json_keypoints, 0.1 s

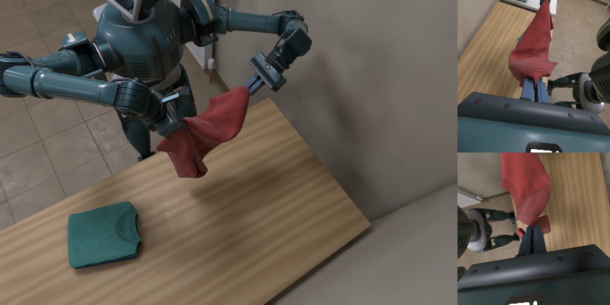R 442 -77 1282, -1 46 -89, 100 1 -1, 3. L 431 142 1258, 2 -78 -63, -100 -3 1, 5. Base. Camera 846 -243 2010, -33 29 -90, 53 85 8
{"right": {"points": [443.3, -132.0, 1388.8, 430.3, -76.8, 1282.5, 453.7, -76.6, 1282.3]}, "left": {"points": [429.0, 234.9, 1333.2, 418.7, 141.4, 1257.6, 443.3, 142.1, 1257.4]}, "base": [0.0, 0.0, 0.000]}

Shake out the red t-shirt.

{"right": {"points": [443.2, -132.4, 1387.5, 428.9, -76.6, 1281.5, 454.1, -76.4, 1281.2]}, "left": {"points": [429.4, 235.5, 1336.1, 417.7, 142.2, 1260.4, 443.7, 142.8, 1260.2]}, "base": [0.1, -0.1, 0.000]}
